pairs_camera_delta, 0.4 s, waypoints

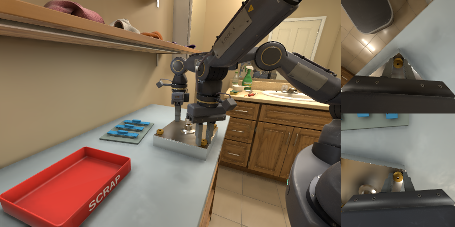R 32 18 713, -3 95 31, 17 -30 94, 25. L 106 87 511, -3 95 32, -95 7 -31, 25. Base. Camera 301, 3 -95 -31

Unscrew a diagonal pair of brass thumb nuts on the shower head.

R: position x=+0 y=+0 z=+0 rotation rx=+1.6 ry=-52.7 rz=-16.9 grip=-5 | L: position x=+0 y=+0 z=-1 rotation rx=+1.7 ry=-52.0 rz=-17.6 grip=-5
